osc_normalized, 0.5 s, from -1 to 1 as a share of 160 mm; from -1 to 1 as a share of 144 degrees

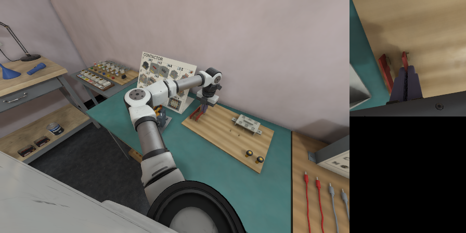R 789 34 55, 0 0 -100, -36 -93 0, 3. Base. Head 20 47. Camera 245 27 551, 64 23 -73, 34 -94 0

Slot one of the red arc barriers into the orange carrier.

[-0.131, 0.329, 0.339, -0.001, 0.002, 0.023, 1.00, 0.000, 0.000, 0.000, 0.000, 0.000]
